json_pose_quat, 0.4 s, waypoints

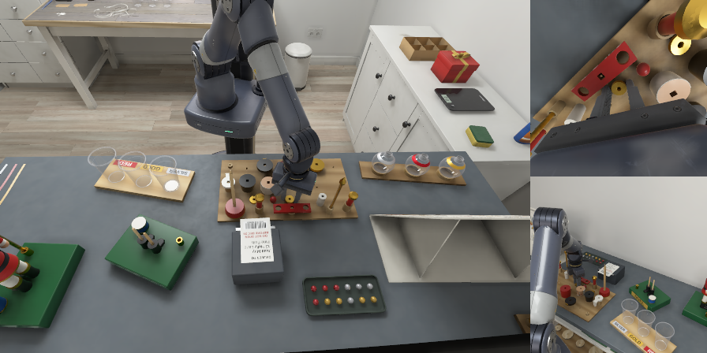R 415 366 23, 1 0 -100, -10 -99 0, 30. Base. Camera 839 378 667, -59 -13 -79, -25 97 3
{"arm": {"position": [0.415, 0.366, 0.023], "rotation": [0.001, 0.999, -0.051, 0.003], "gripper": 0.030}, "base": [0.000, 0.000, 0.000]}

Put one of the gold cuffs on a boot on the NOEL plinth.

{"arm": {"position": [0.415, 0.366, 0.026], "gripper": 0.000}}
